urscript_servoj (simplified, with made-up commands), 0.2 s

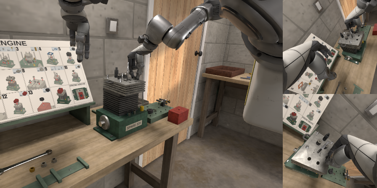R joints 99 50 -102 126 52 -73 113, 610 -70 255, 0 -1 -100, 100 -8 0, 4, tips 16 36 134, 17 65 134, 7 48 70, -11 45 62. L joints 123 76 -124 129 76 -30 49, 594 195 353, 0 0 -100, -81 58 0, 66, tips 12 -10 134, 26 -92 135, 7 -92 135, -11 -44 71. Torso joints 690. Base. Camera 42 512 422, 64 -71 -29, -73 -68 6
right: servoj([1.7257, 0.8667, -1.7886, 2.1945, 0.9088, -1.2709, 1.9645])
right: rq_move(246)
right: set_thumb([0.016, 0.036, 0.134])
right: set_index([0.017, 0.065, 0.134])
right: set_middle([0.007, 0.048, 0.070])
right: set_ring([-0.011, 0.045, 0.062])
left: servoj([2.1424, 1.3236, -2.1672, 2.2486, 1.3335, -0.5203, 0.8511])
left: rq_move(93)
left: set_thumb([0.012, -0.010, 0.134])
left: set_index([0.026, -0.092, 0.135])
left: set_middle([0.007, -0.092, 0.135])
left: set_ring([-0.011, -0.044, 0.071])
set_torso([0.690])
set_base([0.000, 0.000, 0.0000])

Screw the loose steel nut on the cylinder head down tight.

right: servoj([1.6990, 0.9793, -1.8193, 2.1875, 0.8252, -0.9117, 1.5368])
right: rq_move(250)
right: set_thumb([0.017, 0.037, 0.134])
right: set_index([0.017, 0.064, 0.133])
right: set_middle([0.007, 0.047, 0.070])
left: servoj([2.1408, 1.3233, -2.1676, 2.2482, 1.3316, -0.5198, 0.8518])
left: rq_move(92)
left: set_thumb([0.012, -0.009, 0.134])
left: set_index([0.026, -0.091, 0.135])
left: set_ring([-0.011, -0.043, 0.071])
set_base([0.000, 0.000, -0.0002])
